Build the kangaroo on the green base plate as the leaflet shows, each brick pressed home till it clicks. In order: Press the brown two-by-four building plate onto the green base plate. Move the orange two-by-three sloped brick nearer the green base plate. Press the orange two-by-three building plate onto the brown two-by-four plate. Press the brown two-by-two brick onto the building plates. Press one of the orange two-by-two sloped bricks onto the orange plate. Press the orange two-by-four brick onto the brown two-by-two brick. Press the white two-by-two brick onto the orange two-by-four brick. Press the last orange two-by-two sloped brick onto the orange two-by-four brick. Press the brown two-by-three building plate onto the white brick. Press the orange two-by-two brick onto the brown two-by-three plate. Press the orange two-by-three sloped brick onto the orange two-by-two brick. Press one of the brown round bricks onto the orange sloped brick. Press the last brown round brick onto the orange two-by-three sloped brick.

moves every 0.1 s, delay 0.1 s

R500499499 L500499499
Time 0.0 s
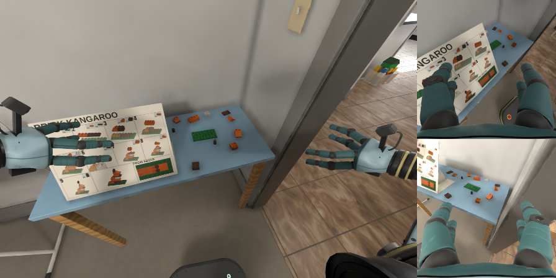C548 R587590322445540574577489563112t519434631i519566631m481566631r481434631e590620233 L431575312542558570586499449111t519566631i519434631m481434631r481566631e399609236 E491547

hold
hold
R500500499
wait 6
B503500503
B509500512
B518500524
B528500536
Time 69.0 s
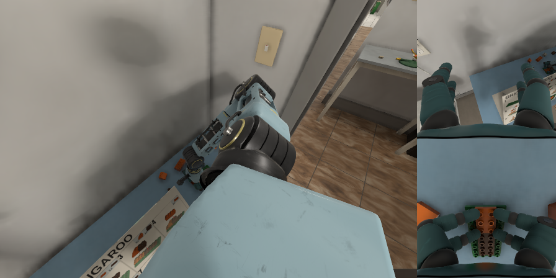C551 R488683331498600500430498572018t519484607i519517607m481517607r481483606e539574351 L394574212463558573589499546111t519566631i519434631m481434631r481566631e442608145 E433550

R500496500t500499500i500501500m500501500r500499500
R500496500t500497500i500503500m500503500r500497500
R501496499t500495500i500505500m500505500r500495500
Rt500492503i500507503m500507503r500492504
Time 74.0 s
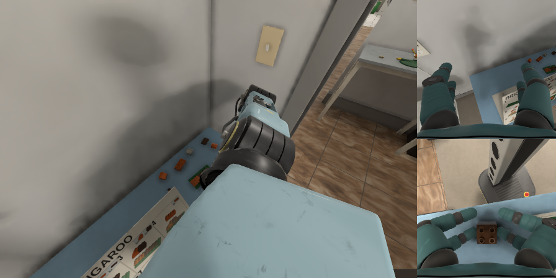C551 R522682285525592470424500436029t519478609i519524609m481523610r481478610e541580347 L394574212463558573589499546111t519566631i519434631m481434631r481566631e443608144 E433550

Rt500502499i500499499r500503498
Rt500503498i500497498m500494497r500508497
Rt500505496i500494495m500490494r500512494
Rt500505497i500492496m500489494r500512494
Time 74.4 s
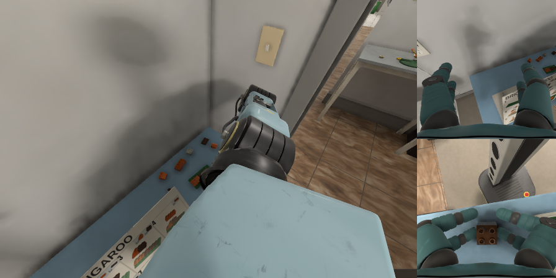C551 R522682285525592470424500436021t519482607i519520607m481522609r481479609e541580347 L394574212463558573589499546111t519566631i519434631m481434631r481566631e443608144 E433550

Rt500503498i500495497m500490494r500510494
Rt500497502i500503503m500497500r500501500
hold
Ri500504504m500496500r500502500
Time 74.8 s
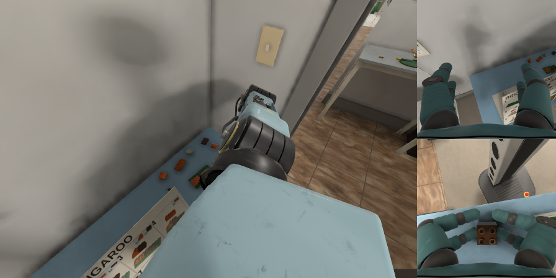C551 R522682285525592470424500436019t519482608i519518607m481522610r481478610e541580347 L394574212463558573589499546111t519566631i519434631m481434631r481566631e443608144 E433550

Rm500495499
R500497500m500495499r500504499
R500491501m500494498r500505498
R498482506
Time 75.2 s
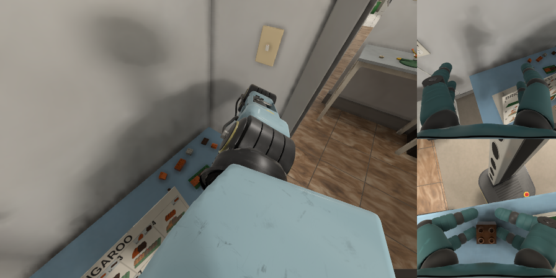C551 R521680285525592470424500435022t519481609i519519609m481521610r481478611e541579348 L394574212463558573589499546111t519566631i519434631m481434631r481566631e443608144 E433550

R494472516501499500500r500506497
R489470528501491500500m500494497
R484474539500478500500r500507497
R481482545500467500500m500493497
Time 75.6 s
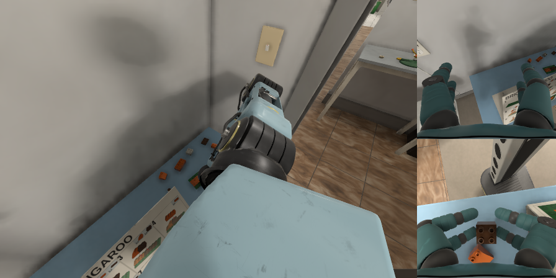C551 R518671294528592473430500428023t519481609i519519609m481521610r481478610e544570349 L394574212463558573589499546111t519566631i519434631m481434631r481566631e442608144 E433550

R481488545500461500500m500493496r500508496
R482492543500459499500
R483495541500458499500m500492496
R484497540500458499500r500509495
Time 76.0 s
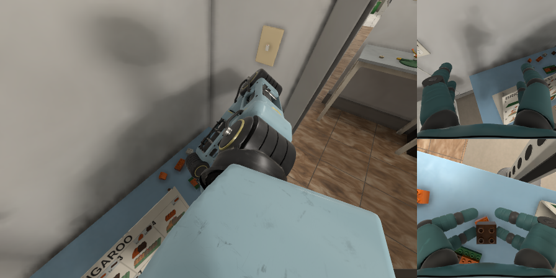C551 R512668309537592488471500404022t519481609i519519609m481521610r481478610e542570350 L395574212463558573589499547111t519566631i519434631m481434631r481566631e443608144 E433550

R485499539501458500500m500492496
R484501539501457500500m500491495
R485503539501457500500r500510495
R485505539501458500500m500491494r500510494
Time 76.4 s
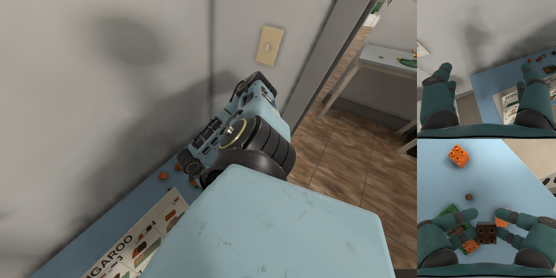C551 R507668324538592508521499402022t519481609i519519609m481521610r481479610e539572350 L395574212463558573589499546111t519566631i519434631m481434631r481566631e443608144 E433550

R485507539501459500500
R486510537501463500500m500490494r500511494
R488513531501469500500m500490494r500511494
R491516524501478500500
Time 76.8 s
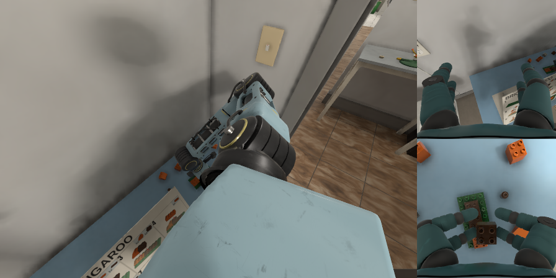C551 R502671337531592523561499421022t519481609i519519609m481521610r481479610e538573350 L395574212463558573589499546111t519566631i519434631m481434631r481566631e443608144 E433550

R495517515r500511493
R498514509r500512493
Rm500489493
R500503501r500512493
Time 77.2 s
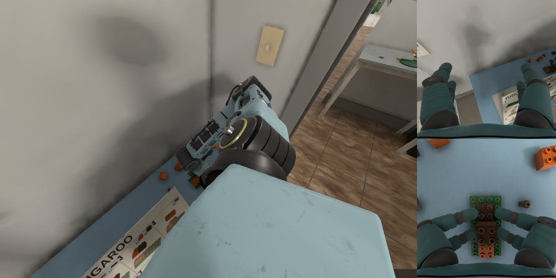C551 R500676341529592527569499427022t519481609i519519609m481521610r481479610e537575350 L395574212463558573589499546111t519566631i519434631m481434631r481566631e443608144 E433550

hold
Rm500488493
Rr500513492
R500501499m500488492
R500503499
R500505500m500487492r500514492
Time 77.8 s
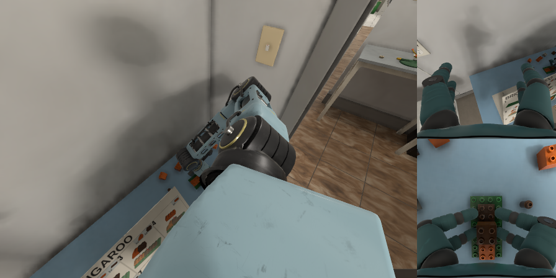C551 R500677341529592527569500427022t519481609i519519609m481521610r481479610e536576350 L395574212463558573589499546111t519566631i519434631m481434631r481566631e443608144 E433550

R500504500
R500504500m500487492
R501505500r500514491
R501507500
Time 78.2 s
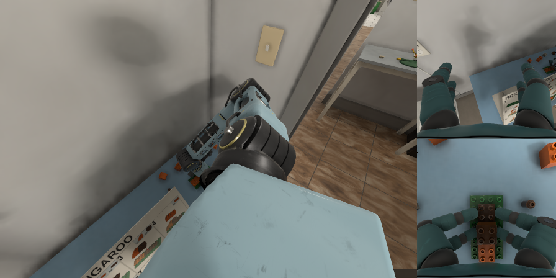C551 R500678341529592527569500427022t519481609i519519609m481521609r481479609e536577350 L395574212463558573589499546111t519566631i519434631m481434631r481566631e443608144 E433550

R501509500m500486492r500515491
R501509500
hold
hold
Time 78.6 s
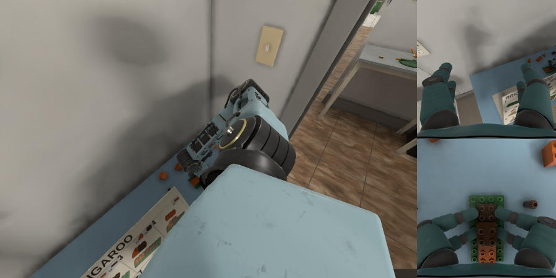C551 R500680342528592527569500427022t519481609i519519609m481521608r481480608e536577350 L394574212463558573589499546111t519566631i519434631m481434631r481566631e443608144 E433550

R501506500501500499500m500485493
Rr500515493
hold
R501504500t500492503i500508502m500492498r500508498
R501501500500500500500m500493499r500507499
R500500500m500494500r500506499
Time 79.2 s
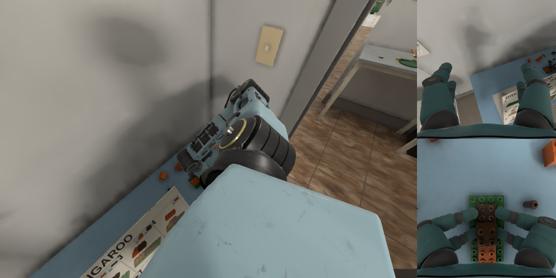C551 R500680342528592527569500427029t519477610i519522610m481521608r481479609e536577350 L394574212463558573589499546111t519566631i519434631m481434631r481566631e442608145 E433550

R500500500i500503501m500495500r500505500
Rm500495500r500504500
Rm500496500r500503500
Rm500497500r500502500
Rm500498500r500501500
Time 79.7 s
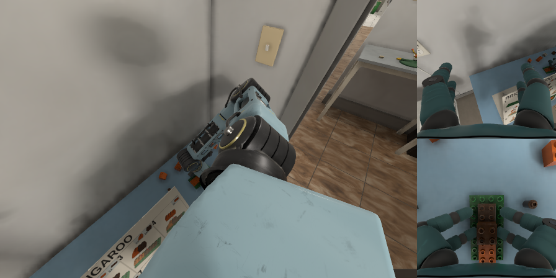C551 R500679341528592527569500428038t519473612i519527611m481522611r481479610e536577350 L394574212463558573589499546111t519566631i519434631m481434631r481566631e443608144 E433550

Rm500499500r500500501
Rm500500501r500499501
Rm500501501r500498501
Rm500501501r500497501
Rm500502500r500497500
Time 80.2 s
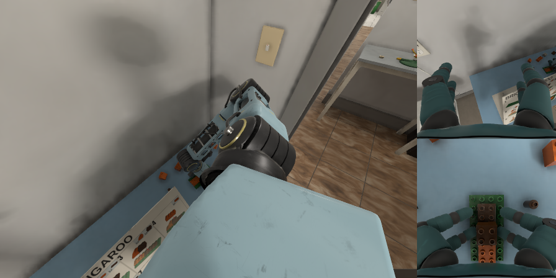C551 R500679341528592527569500427038t519473612i519527611m481524612r481476612e536577350 L395574212463558573589499546111t519566631i519434631m481434631r481566631e443608144 E433550

Rm500502500r500497500
Rm500503500
Rr500498500
Rm500502500
hold
R501496499
R501490500
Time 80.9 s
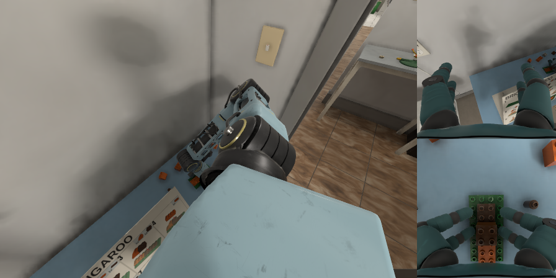C551 R500679341528592527569500427038t519473612i519527611m481527612r481473612e536577350 L395574212463558573589499546111t519566631i519434631m481434631r481566631e443608144 E433550

R502481504
R504473511
R508474523500498500500
R513482538500494500500
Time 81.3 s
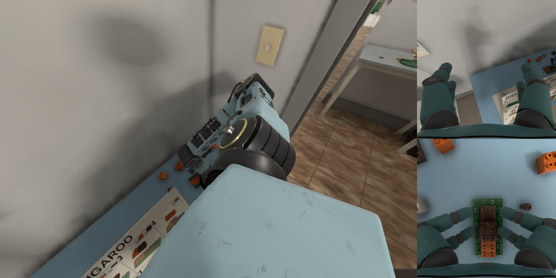C551 R501672345528592527569500428038t519473612i519527611m481527612r481473612e540571350 L395574212463558573589499546111t519566631i519434631m481434631r481566631e443608144 E433550

R516492551501490499500
R519499560501486499500
R521502563501483499500
R521503564502482499500
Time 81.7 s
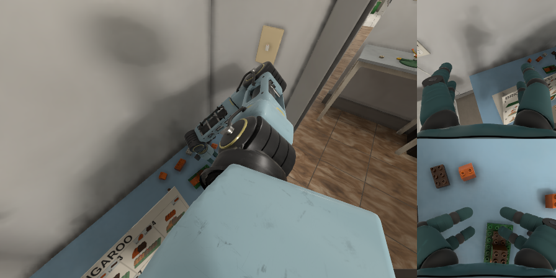C551 R506670364524592531579500439038t519473612i519527611m481527612r481473612e545563350 L395574212463558573589499546111t519566631i519434631m481434631r481566631e443608144 E433550

R521503562502482499500
R519504556502482500500
R516505546502485500500
R511507532502488500500
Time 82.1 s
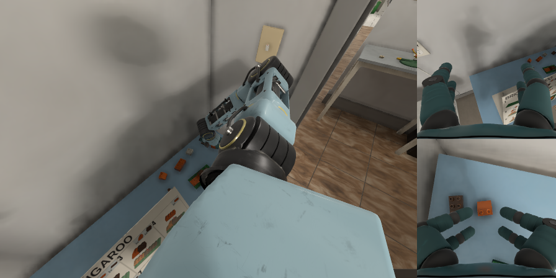C551 R513672384518591537590500457038t519473612i519527611m481527612r481473612e547561349 L395574212463558573589499546111t519566631i519434631m481434631r481566631e443608144 E433550

R507506518
R503504507501496500500
hold
hold
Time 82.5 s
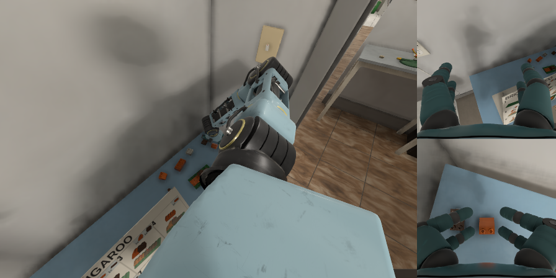C551 R514674389516591539593500463038t519473612i519527611m481527612r481473612e547562349 L395574212463558573589499546111t519566631i519434631m481434631r481566631e443608144 E433550

hold
R500504499
R500509499
R501514499
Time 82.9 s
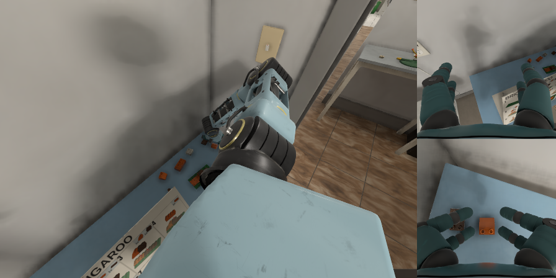C551 R514675389515591539593500463038t519473612i519527611m481527612r481473612e546563349 L395574212463558573589499546111t519566631i519434631m481434631r481566631e443608144 E433550

R501516499
R501515499
R500511499
R500506499
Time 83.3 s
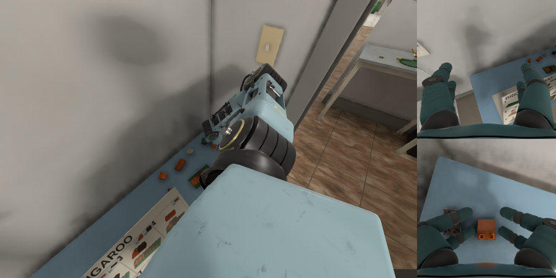C551 R514681389516591539593500463038t519473612i519527611m481527612r481473612e544567350 L395574212463558573589499546111t519566631i519434631m481434631r481566631e443608144 E433550

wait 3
Rt500503498i500496498m500497498r500503498
Rt500501499i500498499m500498499r500502499
Rt500506497i500491496m500491496r500509496
Rt500503499i500497499m500497499r500503499
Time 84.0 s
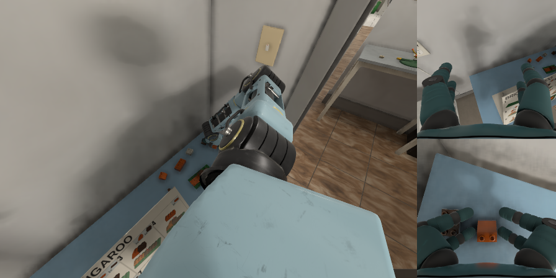C551 R514681389515591539593500463034t519475610i519525610m481525611r481475610e544567350 L395574212463558573589499546111t519566631i519434631m481434631r481566631e443608144 E433550

Rt500503499i500496499m500497499r500502499
Rt500503498i500496498m500495497r500505497
Rt500507496i500490494m500488493r500512493
Rt500509493i500486490m500484489r500516489
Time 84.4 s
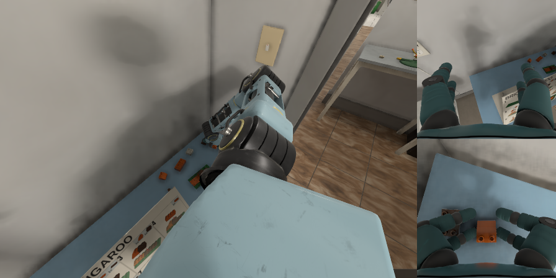C551 R514681389515591539593500463024t519479608i519519608m481522609r481478609e544567350 L395574212463558573589499546111t519566631i519434631m481434631r481566631e443608144 E433550

Rt500506496i500490493m500486491r500514491
Rt500498503i500506505m500498501r500502501
hold
Rt500496503r500503501
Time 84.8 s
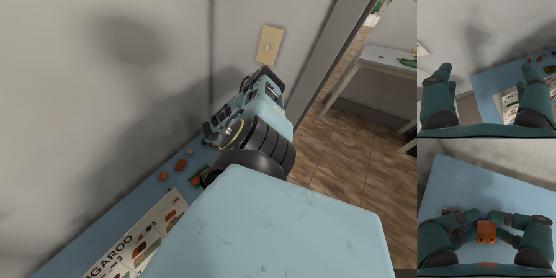C551 R514681389515591539593500463013t519483608i519512605m481522609r481478609e544567350 L395574212463558573589499546111t519566631i519434631m481434631r481566631e443608144 E433550

hold
Rt500499500i500502501m500496499r500505499
Rm500495498r500505498
Rr500505498
R501499499m500494497r500506497
R500493498
R499487497500501500500
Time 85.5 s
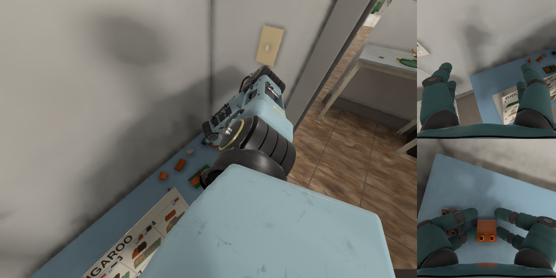C551 R514681389515591539593500463022t519480609i519519609m481522611r481478611e544567350 L395574212463558573589499546111t519566631i519434631m481434631r481566631e443608144 E433550

R497482493500506500500m500493497r500507497
R495481490500513500500m500493496r500507496
R493483485500523500500m500492496
R491486482500531500500r500508496
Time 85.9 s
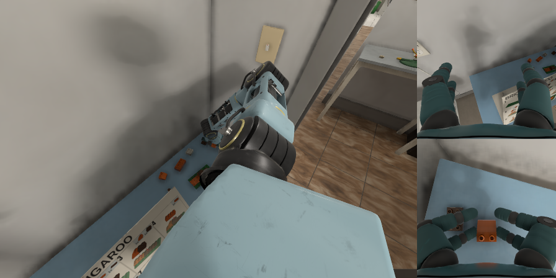C551 R513675387519591537589500454022t519480609i519519609m481522610r481479610e545564350 L395574212463558573589499547111t519566631i519434631m481434631r481566631e443608144 E433550

R489489478500537500500m500492495r500508495
R488492477500541500500m500491495
R488494476500542500500r500509495
R488496476500543500500m500491495r500509495e483511503
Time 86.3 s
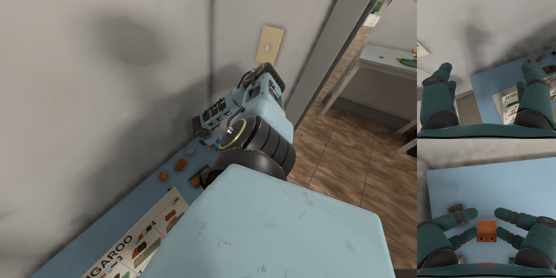C551 R510672379533591526560501420022t519480609i519519609m481521610r481479610e542567350 L395574212463558573589499547111t519566631i519434631m481434631r481566631e443608144 E433550

R488497476499543500500
R488497477499542500500m500490494r500509494
R489497477499542500500r500510494
R490497477500542500500
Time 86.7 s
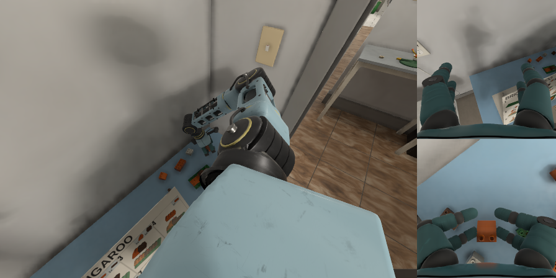C551 R506671371541591506513500401022t519480609i519519609m481521610r481479610e537570351 L395574212463558573589499547111t519566631i519434631m481434631r481566631e443608144 E433550

R490497477500542500500m500489494r500510494
R490497478500542500500
R490497478499542500500m500489493r500511493
R490497477499543500500
